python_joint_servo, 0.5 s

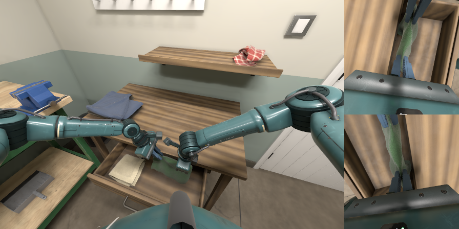R joints 90 15 -122 104 -111 58 23, 406 -31 778, 18 3 -98, 95 -27 16, 8. L joints 79 39 -109 97 96 -41 -58, 441 79 783, 1 -48 -88, -95 27 -16, 7. Torso joints 376. Base. Head 3 40. Camera 114 4 1313, 76 4 -64, 5 -100 0
right.servo_j([1.573, 0.262, -2.135, 1.813, -1.934, 1.006, 0.407])
right.gripper.move(0.008)
left.servo_j([1.371, 0.684, -1.905, 1.694, 1.681, -0.713, -1.013])
left.gripper.move(0.007)
torso.move(0.376)
base.move(0.000, 0.000, 0.000)
head.move(0.052, 0.700)

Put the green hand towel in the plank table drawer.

right.servo_j([1.538, 0.251, -2.157, 1.816, -2.025, 0.994, 0.465])
right.gripper.move(0.005)
left.servo_j([1.347, 0.687, -1.926, 1.705, 1.606, -0.663, -0.973])
left.gripper.move(0.004)
